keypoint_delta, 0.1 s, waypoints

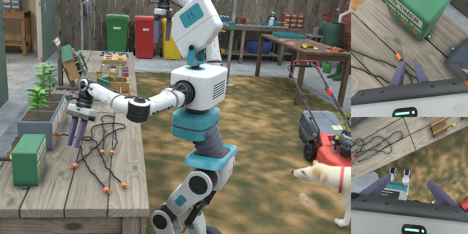R -55 305 2280, 0 100 0, 43 0 90, 128. L -398 692 1643, -19 94 -29, -85 -1 53, 30. Base. Camera 775, 2 31 95, 100 -6 0

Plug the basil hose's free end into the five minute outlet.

R499500500 L506516463516501481526500503 B501500500
